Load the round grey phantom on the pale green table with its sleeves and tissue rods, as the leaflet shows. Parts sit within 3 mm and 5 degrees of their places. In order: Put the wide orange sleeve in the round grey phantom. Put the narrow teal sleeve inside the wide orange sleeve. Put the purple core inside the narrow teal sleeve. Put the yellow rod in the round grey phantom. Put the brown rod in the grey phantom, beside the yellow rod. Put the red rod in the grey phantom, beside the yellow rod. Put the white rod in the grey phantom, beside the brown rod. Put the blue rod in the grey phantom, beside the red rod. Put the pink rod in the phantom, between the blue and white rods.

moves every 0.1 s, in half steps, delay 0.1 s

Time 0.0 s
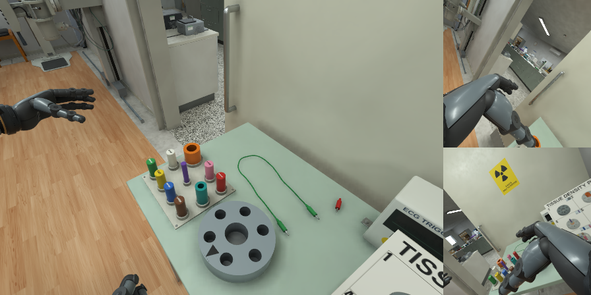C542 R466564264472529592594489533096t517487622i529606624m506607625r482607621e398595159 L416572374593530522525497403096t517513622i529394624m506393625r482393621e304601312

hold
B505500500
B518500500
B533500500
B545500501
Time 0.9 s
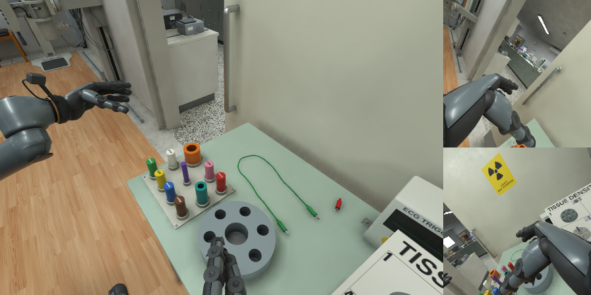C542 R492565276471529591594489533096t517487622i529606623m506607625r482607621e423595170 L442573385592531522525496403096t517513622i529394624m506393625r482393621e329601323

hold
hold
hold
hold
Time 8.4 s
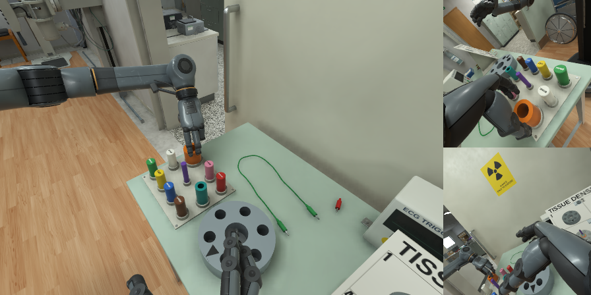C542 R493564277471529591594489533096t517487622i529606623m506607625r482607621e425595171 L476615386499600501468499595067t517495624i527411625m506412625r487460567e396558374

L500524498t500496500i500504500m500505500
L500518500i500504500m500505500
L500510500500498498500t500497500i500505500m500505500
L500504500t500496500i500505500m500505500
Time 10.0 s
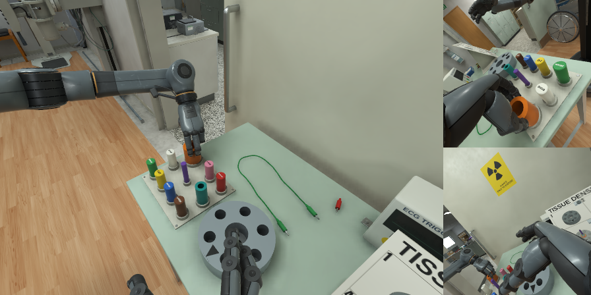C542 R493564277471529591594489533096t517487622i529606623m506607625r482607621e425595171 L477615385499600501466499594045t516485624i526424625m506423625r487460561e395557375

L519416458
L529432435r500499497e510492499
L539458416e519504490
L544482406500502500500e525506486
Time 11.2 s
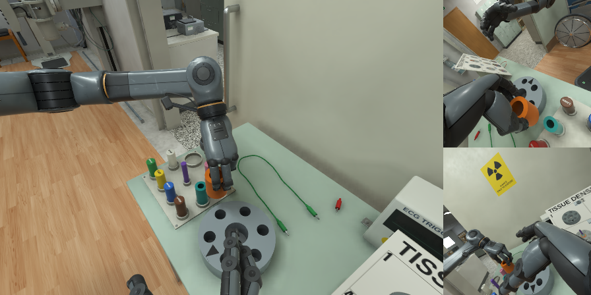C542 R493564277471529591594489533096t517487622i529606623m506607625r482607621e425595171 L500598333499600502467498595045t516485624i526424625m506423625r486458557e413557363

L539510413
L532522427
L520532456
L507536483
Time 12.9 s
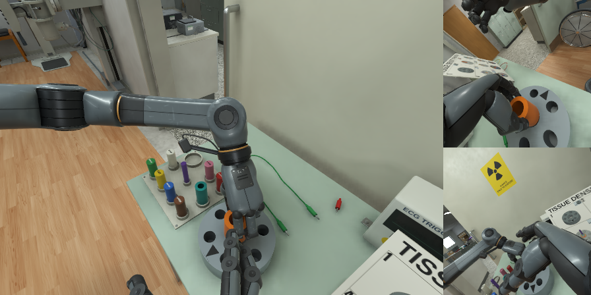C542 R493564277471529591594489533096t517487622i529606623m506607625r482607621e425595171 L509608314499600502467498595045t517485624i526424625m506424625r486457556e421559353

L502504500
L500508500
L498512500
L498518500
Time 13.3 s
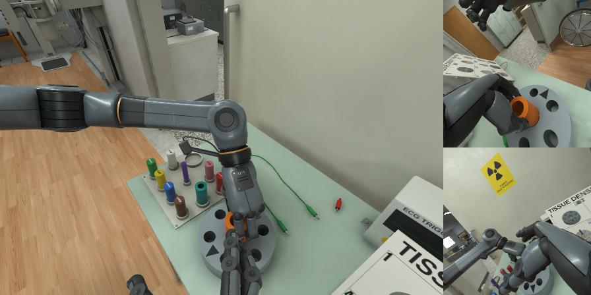C542 R493564277471529591594489533096t517487622i529606623m506607625r482607621e425595171 L509609314500600501468499595045t517485624i526424625m506424625r486457556e420560353

L500526500
L500532500
L500532500
L500532500
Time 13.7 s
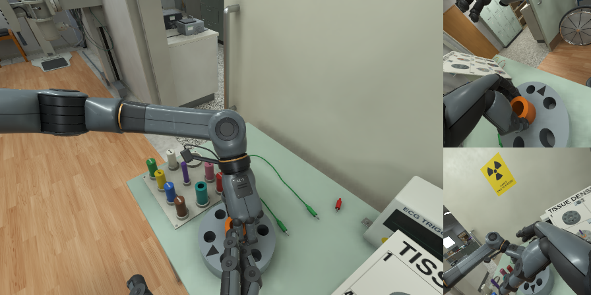C542 R493564277471529591594489533096t517487622i529606623m506607625r482607621e425595171 L509617314500600501467499595045t517485624i526424625m506424625r486457556e420562351

L500524498
L500516500
L500506500
hold
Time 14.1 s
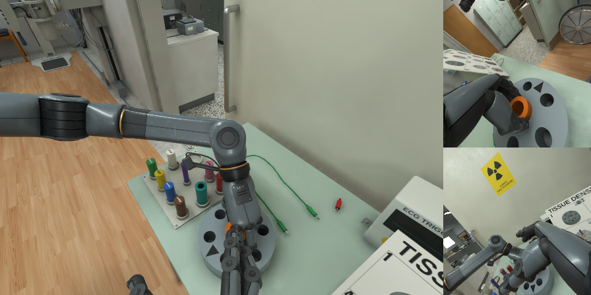C542 R493564277471529591594489533096t517487622i529606623m506607625r482607621e425595171 L509619314500600501467499595045t517485624i526425625m506424625r486457556e421564350

hold
Lt503470493i499515497m500515495
Lt501490499i500505499m500505499
L500500500t500501500i500499500m500499500
Lt500501500
L500496500t500501500i500498500m500498500
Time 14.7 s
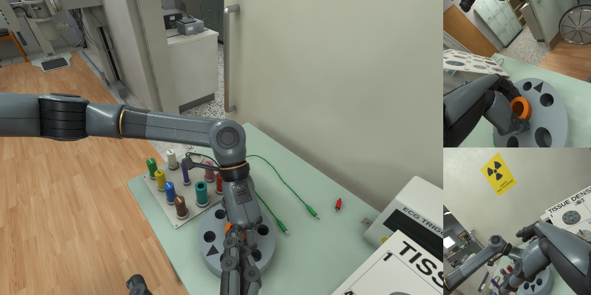C542 R493564277471529591594489533096t517487622i529606623m506607625r482607621e425595171 L509619314500600501467499595049t517489624i526423625m506422625r486457556e421564350

L500488500t500501500i500497500m500497500
L500474500t500504500i501494500m500494500r500501502
L496460502t500507499i501492500m500492500r500501505
L484450519500502500500t500504500i501494500m500495500r500501505
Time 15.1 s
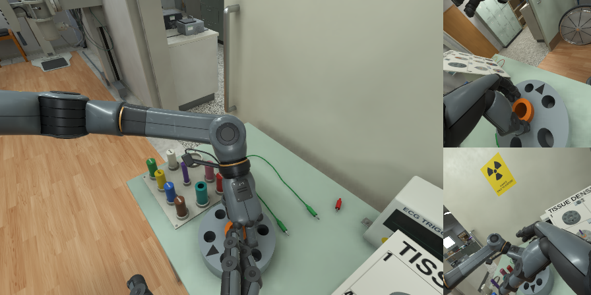C542 R493564277471529591594489533096t517487622i529606623m506607625r482607621e425595171 L509615314500600502467499595059t517492624i527417625m506416625r487458559e420562352

L471448541500506502500t500501500r500501505e477492532
L455466562500506502500t500499500r500501505e463500541
L444488575498506502500t500498500r500501504e452504548
L440498581498508502500
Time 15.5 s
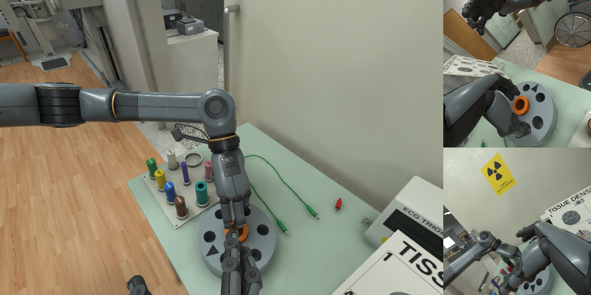C542 R493564276471529591594489533096t517487622i529606623m506607625r482607621e425594171 L500607326499600501471499596062t517493624i527414625m506414625r487459565e412561361

L440500579500508502500
L446500571
L455504558500504500500
L469512539
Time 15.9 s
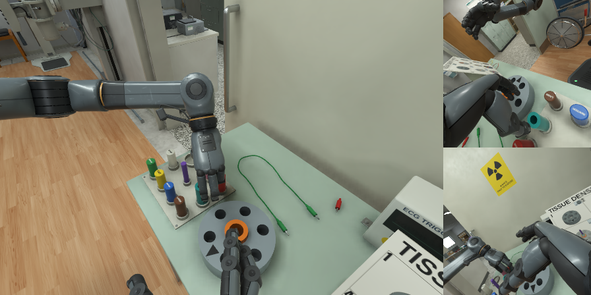C542 R493564277471529591594489533096t517487622i529606623m506607625r482607621e425595171 L489607342499600501476499597061t517492624i527414625m506414625r487459566e402561369

L486522521
L497520508
L500514502
L500506498
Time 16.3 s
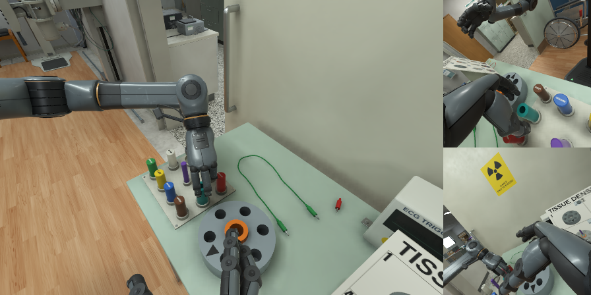C542 R493564277471529591594489533096t517487622i529606623m506607625r482607621e425595171 L487611345499600501476499597061t517492624i527414625m506414625r487459566e400563370

hold
hold
hold
hold
L500512500t500495500i500505500m500505500
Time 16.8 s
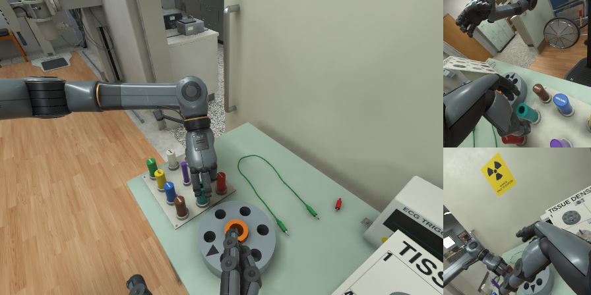C542 R493564277471529591594489533096t517487622i529606623m506607625r482607621e425595171 L487611344499600501476499597061t517492624i527414625m506414625r487459566e400563370

L498522498
L498524498500498502500t500495500i500505500m500505500
L500516500t500496500i500505500m500505500
L500508500t500496500i500505500m500506500
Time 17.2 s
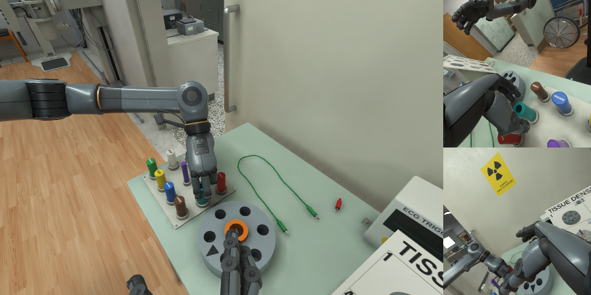C542 R493564277471529591594489533096t517487622i529606623m506607625r482607621e425595171 L487615344498600501475498597051t517487624i527420625m506420625r487459566e400564369

Lt500496500i500505500m500506500
Lt500496500i500505500m500506500
Lt499496500i500505500m500506500
Lt499496500i500505500m500506500
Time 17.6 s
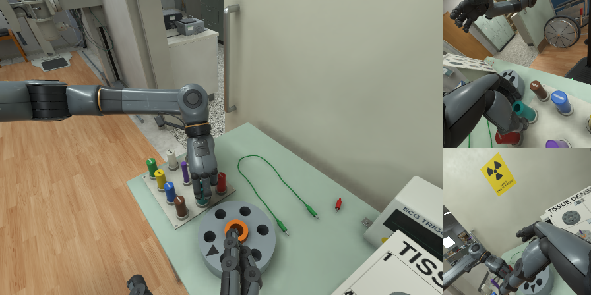C542 R493564277471529591594489533096t517487622i529606623m506607625r482607621e425595171 L487616344498600501475498597039t517482624i526426625m506428625r487459566e400564369

Lt500496500i500505500m500506500
Lt500495500i500505500m500506500
Lt500495500i500505500m500506500
Lt500500499i500505500m500501499
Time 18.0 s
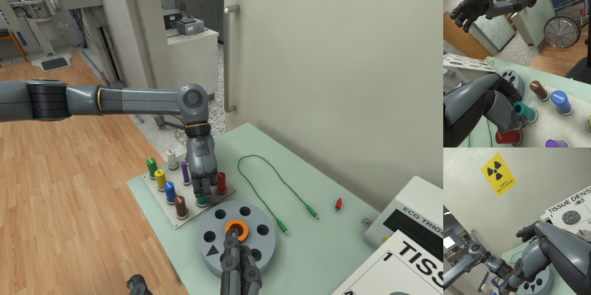C542 R493564277471529591594489533096t517487622i529606623m506607625r482607621e425595171 L487616344498600501475498597028t517478624i525432625m506434625r487459566e400564369

Lt500501500i500505500
Lt500498500i500501500m500502499
Lt501484497i500505498m500508498r500500499
Lt503472492i499510496m500513495r500500497
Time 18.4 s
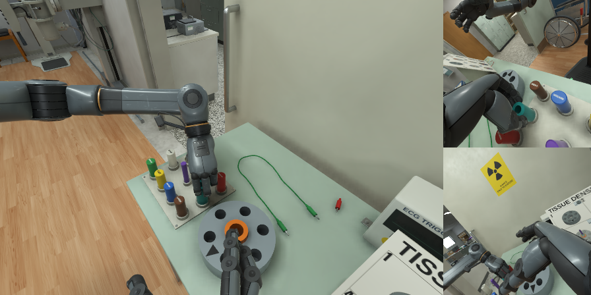C542 R493564277471529591594489533096t517487622i529606623m506607625r482607621e425595171 L487616344498600501475498597027t517478624i525436625m506435625r487459566e400564369

Lt503472491i499512496m500514494
L500498500t503472491i499514496m500515494r500500497
L500486500t503472491r500500497
L500468500t503471490i499515495m500516493
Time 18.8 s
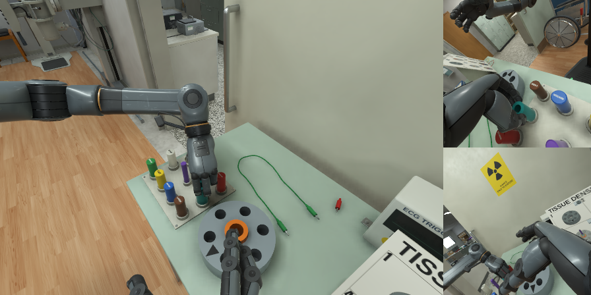C542 R493564277471529591594489533096t517487622i529606623m506607625r482607621e425595171 L487615344498600501475499597023t517475623i525436625m506436625r487459562e400564369

L502442496r500500497
L505424490t504470490m500516493
L520420472t504466488i499517494m500518492r500499497
L534428453t505464485i499518493m500519490
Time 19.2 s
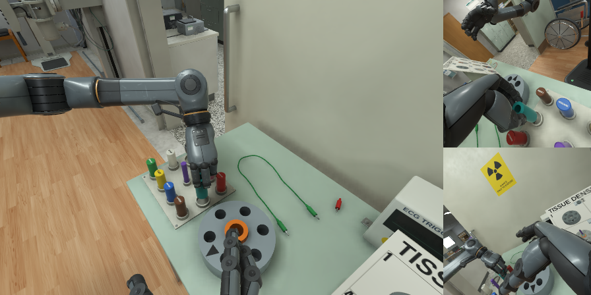C542 R492564277471529591594489533096t517487622i529606623m506607625r482607621e425595171 L489601342499600501475498597022t516475623i525436625m506436625r487459559e402559371

L547450436r500499498
L556474427r500499499
L560490421t505464486m500520491
L560498423
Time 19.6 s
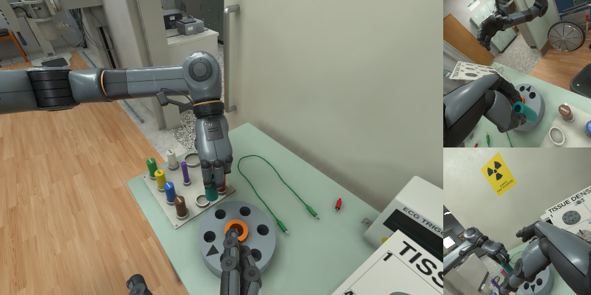C542 R493564277471529591594489533096t517487622i529606623m506607625r482607621e425595171 L500594327498600501475498597022t516475623i525436624m506436625r486458557e414555363

L553504431500502498500
L543508442
L527518464
L511526485
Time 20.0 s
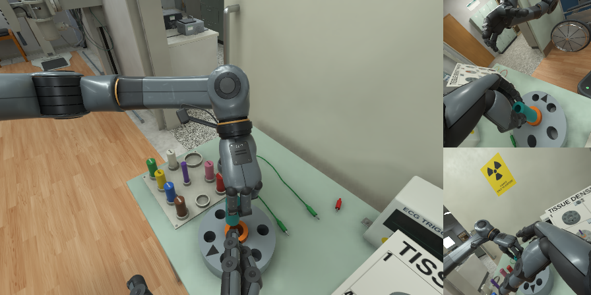C542 R493564276471529591594489533096t517487622i529606623m506607625r482607621e425595171 L509596314498600501476498597022t516475623i525436624m506436625r486457557e424553352

L502522498
L498514502
hold
hold
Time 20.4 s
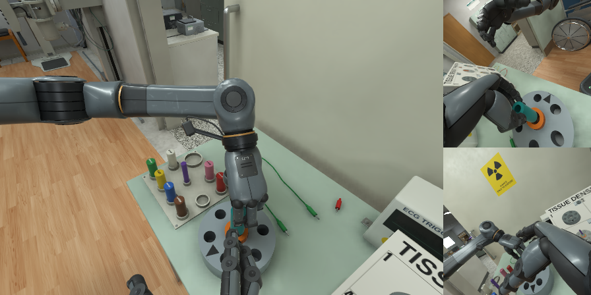C542 R493564277471529591594489533096t517487622i529606623m506607625r482607621e425595171 L510599314499600501476499597022t516475623i525436624m506436625r486457557e423555352

hold
hold
hold
L500502502
L500504502
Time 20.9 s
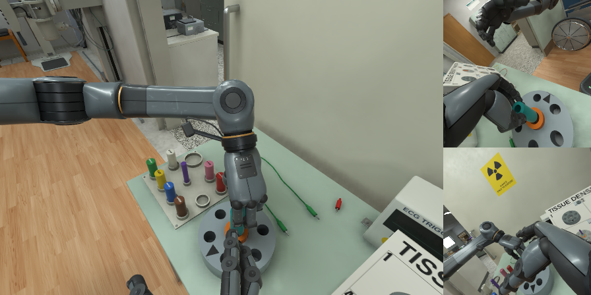C542 R493564277471529591594489533096t517487622i529606623m506607625r482607621e425595171 L510599314499600501476499597022t516475623i525436624m506436625r486457557e423555352

L498504502
L498504500
L498506500
L500508500502500500500
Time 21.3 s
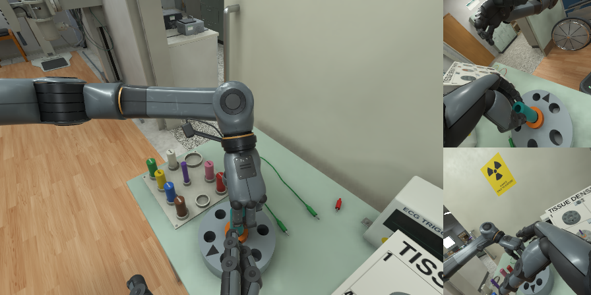C542 R493564277471529591594489533096t517487622i529606623m506607625r482607621e425595171 L509600314499600501476499597022t516475623i525436624m506436625r486457557e423555352

L500512500
L500516500
L500526500
L502532500
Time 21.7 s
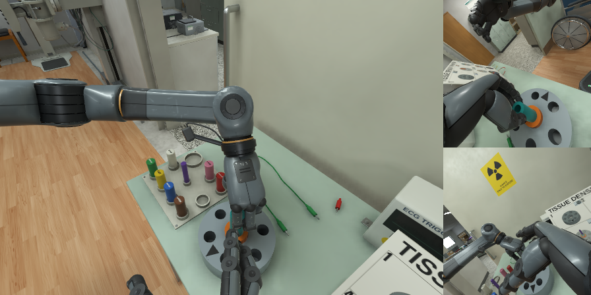C542 R493564277471529591594489533096t517487622i529606623m506607625r482607621e425595171 L509604314499600502476498597022t516475623i525436624m506436625r486457557e423556351

L500534500
L500534498
L500534500m500520489
L500532500
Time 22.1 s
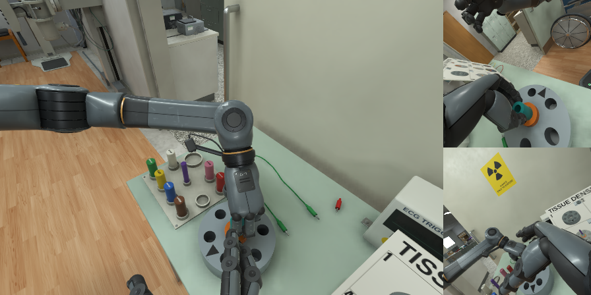C542 R493564277471529591594489533096t517487622i529606623m506607625r482607621e425595171 L510611314499600502476498597022t516475623i525436624m506436625r486457557e423559349

L500524498
L500516500
L500508500
hold
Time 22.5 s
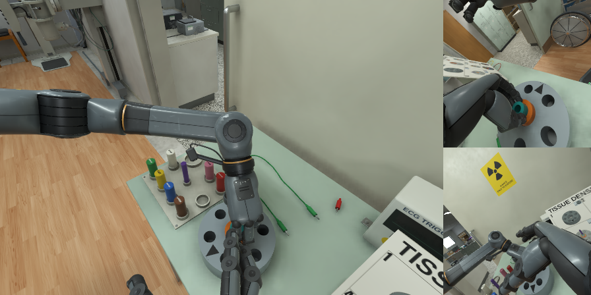C542 R493564277471529591594489533096t517487622i529606623m506607625r482607621e425595171 L510616314499600502476498597022t516475623i525437624m506436625r486457557e423560348

L500502500
hold
Lt504472491i499513496m500516493
L500500500t501490498i500504499m500506498
Lt500501500i500499500m500499500
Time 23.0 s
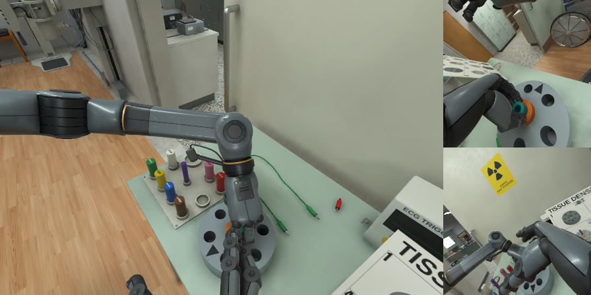C542 R493564277471529591594489533096t517487622i529606623m506607625r482607621e425595171 L510616314499600502476498597023t517476623i525437624m506437625r486457557e423560348

Li500499500
L500498500t500501500i500498500m500498500
L500494500t500501500i500497500m500497500
L500488500t500504500i501494500m500493500r500501502
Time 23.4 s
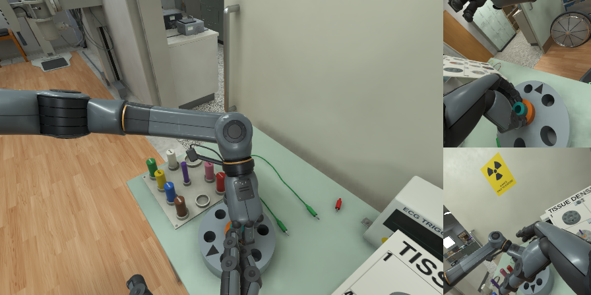C542 R493564277471529591594489533096t517487622i529606623m506607625r482607621e425595171 L510616314499600502476498597028t516479624i525434625m506434625r486457557e423560349

L500476500t500505500i501492500m500491500r500501505
L496462504t500503500m500494500r500501505
L486450519500498500500t501500500r500501506e484492527
L471446539r500501505e469496543
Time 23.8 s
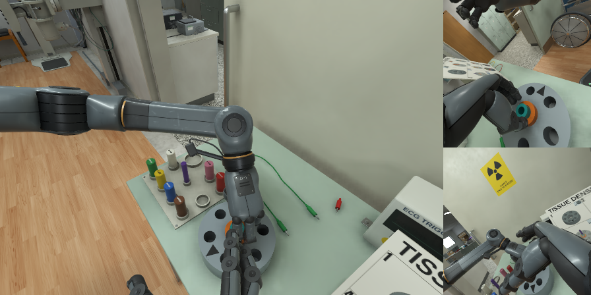C542 R493564276471529591594489533096t517487622i529606623m506607625r482607621e425595171 L509608316499600502476498597040t516482624i526426625m506426625r487459563e422558352

L455464560498496500500
L442486575498496500500t500499500r500500502
L438498581500494500500
L438498579500494500500
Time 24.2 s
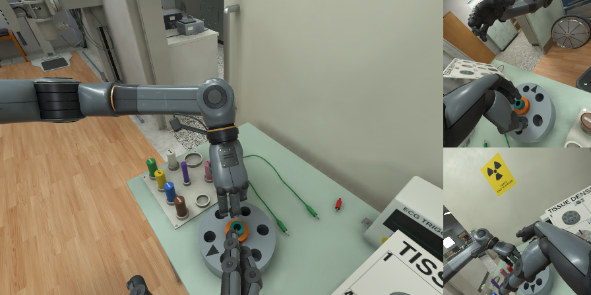C542 R493564277471529591594489533096t517487622i529606623m506607625r482607621e425595171 L497603331500600502472498596039t517481624i526426625m506426625r487460566e410560365

L438498579500494502500
L436500580500496502500
L438500579500496500500
L440500579498496500500
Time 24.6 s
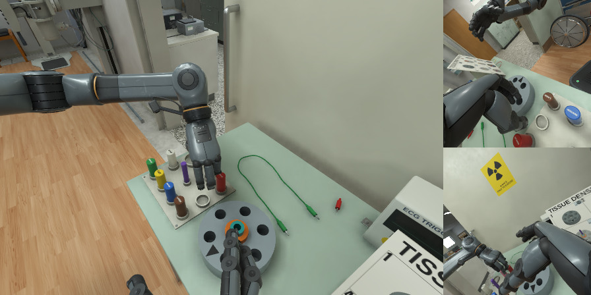C542 R493564277471529591594489533096t517487622i529606623m506607625r482607621e425595171 L486603346500600502469498595039t517481624i526426625m506426625r487460566e395560374

L446500571
L453504560500500502500
L471514539
L486524519
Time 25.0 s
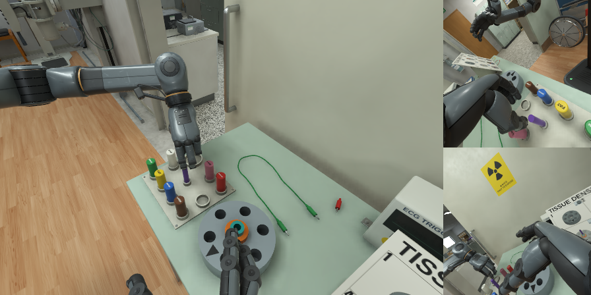C542 R492564277471529591594489533096t517487622i529606623m506607625r482607621e425595171 L474604361500600501468499595039t517481624i526426625m506426625r487460566e385559378

L495522506
L498514502
hold
hold
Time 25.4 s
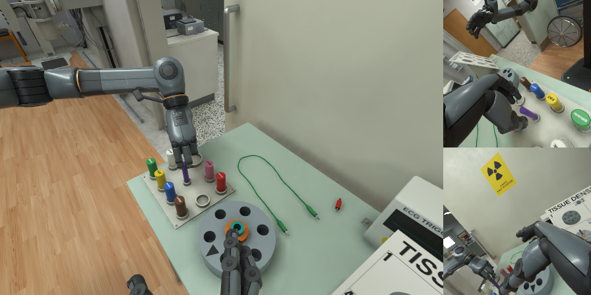C542 R493564277471529591594489533096t517487622i529606623m506607625r482607621e425595171 L474607362499600501468498595039t517481624i526426625m506426625r487460566e385560378

hold
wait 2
L500508500t500495500i500505500m500506500
L502514498
L500520498500498500500t500495500i500505500m500506500
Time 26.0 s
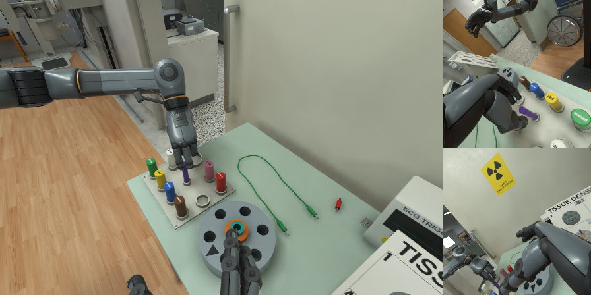C542 R493564277471529591594489533096t517487622i529606623m506607625r482607621e425595171 L474609361499600501468498595030t517477624i526430625m506431625r487460566e385560378

L500520500t500496500i500505500m500506500
L500516500t500496500i500505500m500506500
L500508500t500496500i500505500m500506500
Lt500496500i500505500m500506500
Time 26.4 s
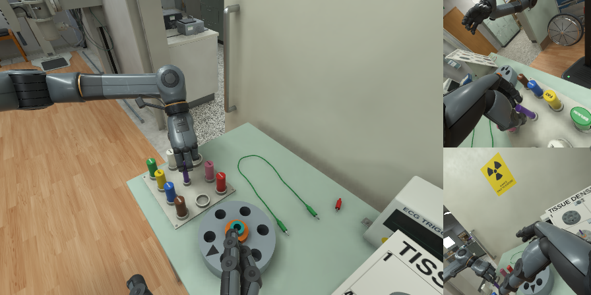C542 R493564277471529591594489533096t517487622i529606623m506607625r482607621e425595171 L474612361499600501467498594020t517473624i525435625m506437625r487460566e385561377

L500500500t500495500i500505500m500506500
Lt500495500i500505500m500506500
Lt500495500i500505500m500506500
Lt499500500i500505500m500501499
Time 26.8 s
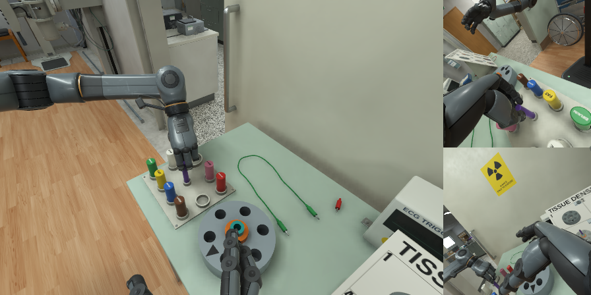C542 R493564277471529591594489533096t517487622i529606623m506607625r482607621e425595171 L474612361499600501467498594010t517469624i525441625m506444626r487460566e385561377

Lt500493498i500503499m500504498
Lt502478492i499509496m500510494r500500498
Lt504471489i499512495m500514493r500500497
Lt503474489i499512495r500500497
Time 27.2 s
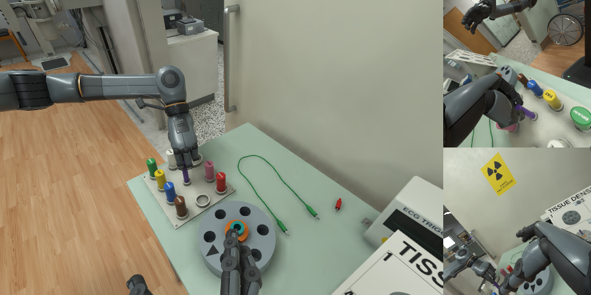C542 R493564277471529591594489533096t517487622i529606623m506607625r482607621e425595171 L474612362499600501467498594006t517466623i524443624m506445625r487459565e385561377

Lr500500497
L500498500t503475490r500500497
L500484500i499513495r500500497
L500466500
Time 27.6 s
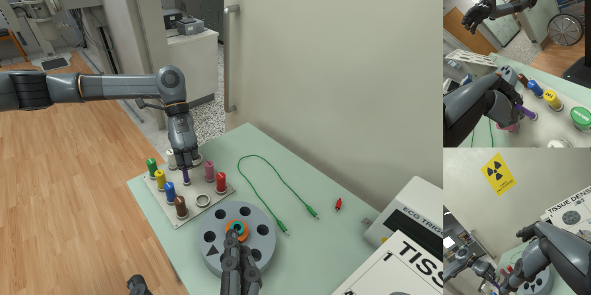C542 R493564277471529591594489533096t517487622i529606623m506607625r482607621e425595171 L474611361499600501467499594006t517466623i524442624m506445625r487459561e385561377

L500440498r500499497
L503422494
L514414481498500500500
L527416464r500499498e532482495
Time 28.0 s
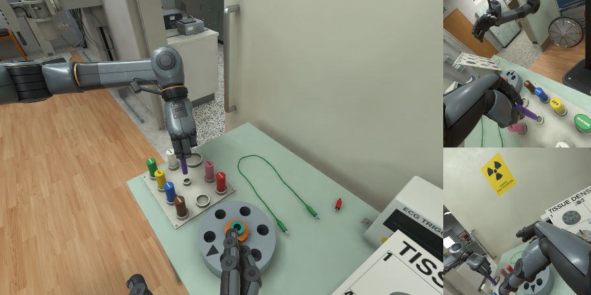C542 R492564277471529591594489533096t517487622i529606623m506607625r482607621e425595171 L476594359499600501467499594006t517466623i524442624m506445625r487458558e386555379

L542436444496500500500
L554458429496500498500
L560482421
L562494419498500498500
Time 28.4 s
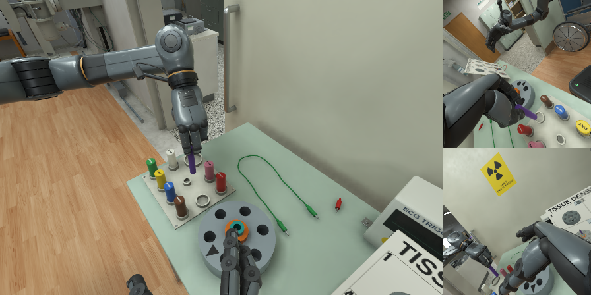C542 R493564277471529591594489533096t517487622i529606623m506607625r482607621e425595171 L488586343500600499467501594006t517466623i524442624m506445625r486458556e398554375

L562498419496500498500t504474489i499514494m500514493
L562500421t504470487i499516494m500516492
L562500421498500498500t505467484i499517492m500517490
L560500421498500498500t505466483i499518492m500518490
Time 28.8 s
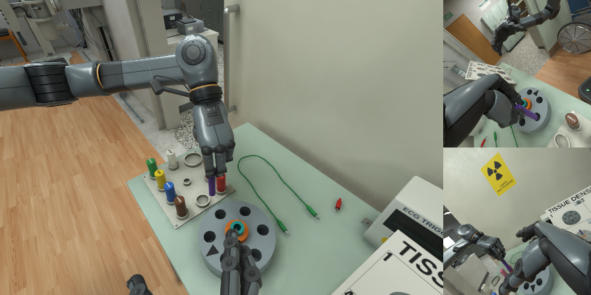C542 R493564277471529591594489533096t517487622i529606623m506607625r482607621e425595171 L501586326500600496467503594005t517465623i524443624m506445625r486458556e411554366

L556504427
L545508438
L529518461
L511526485
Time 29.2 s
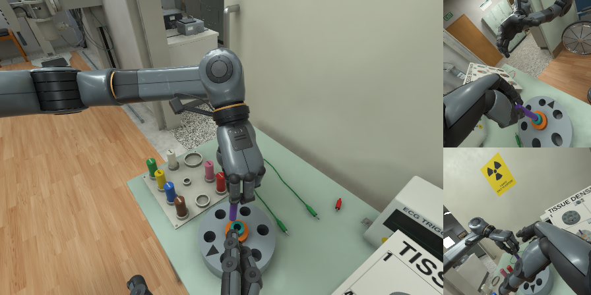C542 R493564276471529591594489533096t517487622i529606623m506607625r482607621e425595171 L509588315500600496467504594005t517465623i524442624m506445625r486458556e421553357

L502522498t504469486i499517493m500517491r500499500
L500514502t503476491i499513495m500513493
hold
hold
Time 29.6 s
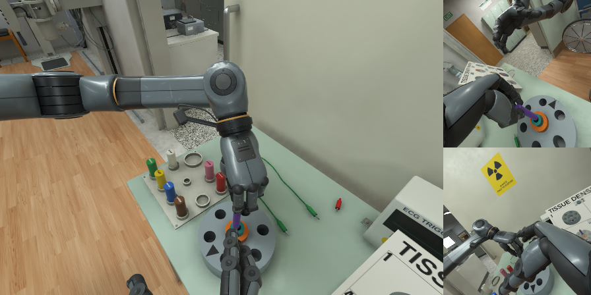C542 R493564277471529591594489533096t517487622i529606623m506607625r482607621e425595171 L509592315501600496467504594006t517466623i524442625m506445625r486457556e421554356

hold
hold
hold
L500504500502500498500
L500508500
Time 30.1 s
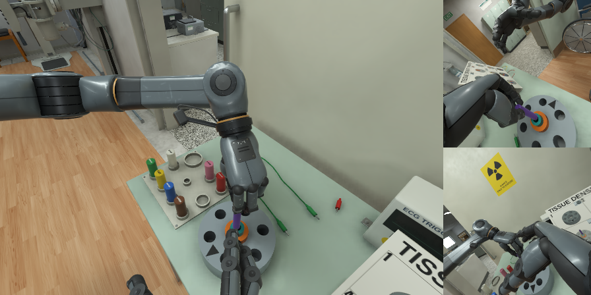C542 R493564277471529591594489533096t517487622i529606623m506607625r482607621e425595171 L509592315501600497467504594006t517466623i524442625m506445625r486457556e421554356

L500506500502500498500
L500504500502500498500
L500506500
L500508500
